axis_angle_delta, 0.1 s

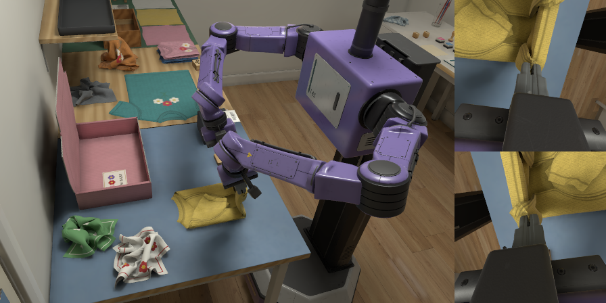R 426 17 129, -26 26 -93, 96 -2 -27, 2. L 428 136 129, -27 -26 -93, -96 2 27, 3. Base. Camera 750 825 896, -28 -71 -64, -95 31 7

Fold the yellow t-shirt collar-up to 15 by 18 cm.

right position: 0.5 0.0 -0.2; rotation: -0.06 0.99 -0.11 0.1; gripper: 0.0
left position: 0.5 0.0 -0.2; gripper: 0.4
base: 0.0 0.0 0.0
